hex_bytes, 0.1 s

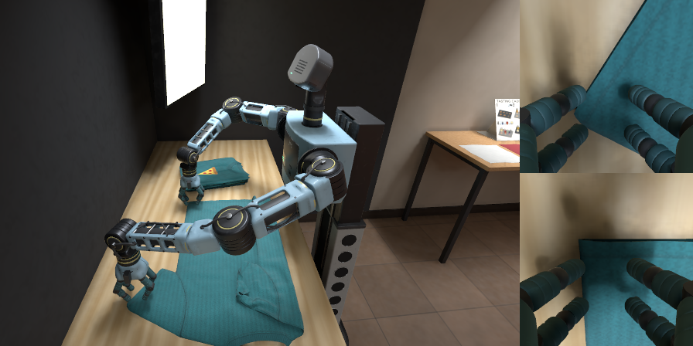R -278 740 1072, 1 100 0, 99 -1 13, 32, tips 18 -24 131, 19 24 131, -19 24 131, -19 -23 131. L -340 740 583, 0 100 0, 99 0 12, 32, tips 19 25 131, 19 -24 131, -19 -23 131, -19 23 131. Base. Camera 778, 2 48 88, 100 -4 0

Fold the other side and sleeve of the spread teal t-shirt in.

7FC7FC819800800800B8B8008008008008008008008008008007E67FF8057FF812800800800B73800800800800800800800800800800800800800800800
